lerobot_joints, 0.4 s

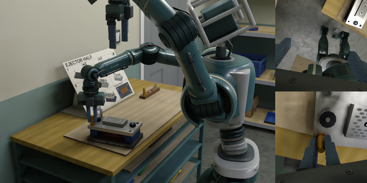R joints 100 -3 -109 55 -70 80 -50, 543 36 108, 0 0 -100, -97 -25 0, 14. L joints -15 147 54 79 145 -115 38, 346 230 497, 0 0 -100, 0 -100 0, 110. Torso joints 413. Base. Camera -13 1266 713, 26 -91 -34, -96 -27 0
{"right_j1.pos": 100.4, "right_j2.pos": -3.0, "right_j3.pos": -109.1, "right_j4.pos": 54.6, "right_j5.pos": -69.8, "right_j6.pos": 80.3, "right_j7.pos": -50.1, "right_grip.pos": 13, "left_j1.pos": -15.3, "left_j2.pos": 146.6, "left_j3.pos": 54.2, "left_j4.pos": 79.3, "left_j5.pos": 144.6, "left_j6.pos": -114.8, "left_j7.pos": 38.5, "left_grip.pos": 100, "t1.pos": 413.1, "forward.pos": 0.0, "left.pos": 0.0, "turn_left.pos": 0.0}

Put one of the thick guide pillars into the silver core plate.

{"right_j1.pos": 98.4, "right_j2.pos": -3.6, "right_j3.pos": -109.9, "right_j4.pos": 53.5, "right_j5.pos": -70.6, "right_j6.pos": 79.0, "right_j7.pos": -50.6, "right_grip.pos": 0, "left_j1.pos": -15.8, "left_j2.pos": 146.9, "left_j3.pos": 54.1, "left_j4.pos": 78.6, "left_j5.pos": 144.5, "left_j6.pos": -114.9, "left_j7.pos": 38.0, "left_grip.pos": 100, "t1.pos": 412.2, "forward.pos": 0.0, "left.pos": 0.0, "turn_left.pos": 0.0}
